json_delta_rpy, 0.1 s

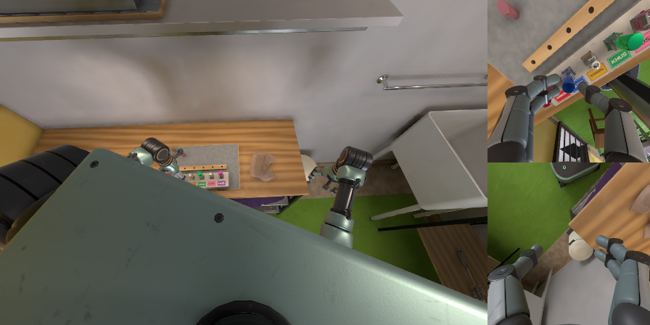R 453 -206 163, 0 0 -100, 32 95 0, 80, tips 0 -49 146, 12 48 146, -12 48 146. L 271 428 104, 0 0 -100, -27 -96 0, 27, tips 0 22 146, 12 -21 146, -12 -21 147. Base. Head 22 64. Camera 108 24 865, 40 16 -90, 37 -93 0

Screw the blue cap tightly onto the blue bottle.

{"right": {"grip": 0.64}, "left": {"position": {"x": 0.6, "y": -0.2, "z": -0.7}, "rotation": {"roll": -0.1, "pitch": 0.1, "yaw": 12.2}}}
